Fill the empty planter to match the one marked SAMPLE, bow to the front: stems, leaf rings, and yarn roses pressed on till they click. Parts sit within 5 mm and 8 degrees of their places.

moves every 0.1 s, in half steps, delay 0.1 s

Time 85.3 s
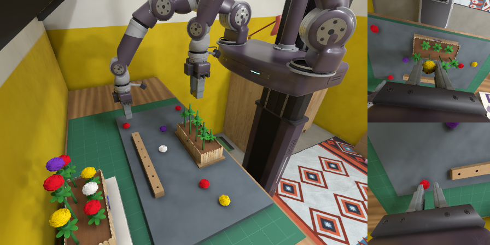C535 R431626436501600500542500409024e476520450 L510589417500600499542499409033e542473407

R488516504 L506576509
L503550502
L504524501
hold
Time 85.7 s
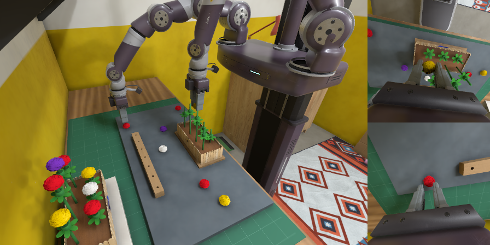C535 R428629437500600500542500409024e476522451 L510603419500600500543499410033e536482410

L503498499
hold
hold
hold
hold
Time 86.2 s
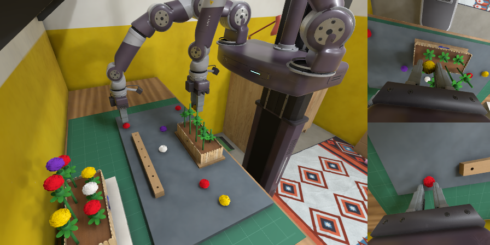C535 R428630437500600500542500409024e476523451 L510603419500600500543500410033e536482410

R504498498 L504498498
hold
hold
hold
L506510502
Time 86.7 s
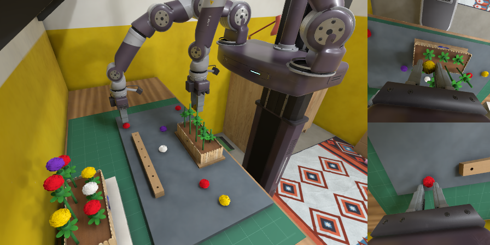C535 R428630437500600500542500409024e476523451 L510603419500600500543500410033e537482410

L509520501
L509524501
L506522499
L503522499
